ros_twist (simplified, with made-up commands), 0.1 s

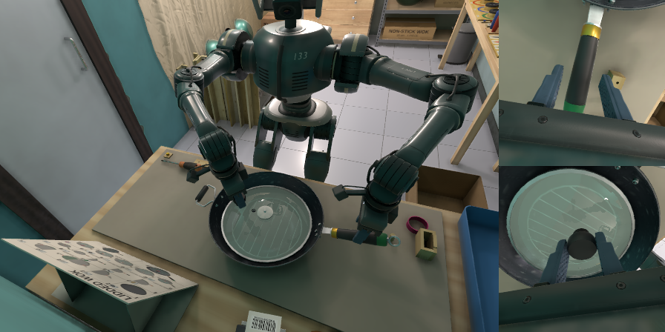R 552 12 170, -12 8 -99, -71 -71 2, 36. L 530 333 149, -1 -13 -99, -100 -1 1, 49. Base. Camera 951 280 748, -63 -35 -69, -39 91 -10

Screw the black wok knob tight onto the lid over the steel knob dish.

right_twist: {linear: {x: -0.029, y: 0.197, z: -0.005}, angular: {x: 0.18, y: 0.02, z: 0.92}}
right_gripper: {position: 0.032}
left_twist: {linear: {x: 0.000, y: 0.000, z: 0.000}, angular: {x: 0.00, y: 0.00, z: 0.00}}
left_gripper: {position: 0.049}
cmd_vel: {linear: {x: 0.000, y: 0.000}, angular: {z: 0.00}}
